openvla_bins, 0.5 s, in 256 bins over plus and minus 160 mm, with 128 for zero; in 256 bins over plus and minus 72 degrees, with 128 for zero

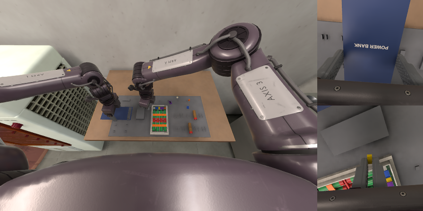R -65 9 659, 0 53 85, 29 -81 51, 7. L -249 41 630, 0 53 85, 2 -85 53, 87. Base. Head 0 58. Camera 625, 0 -53 -85

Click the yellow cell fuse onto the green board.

152 124 128 128 158 177 14 128 128 128 128 128 128 194 128 128 128 128 128
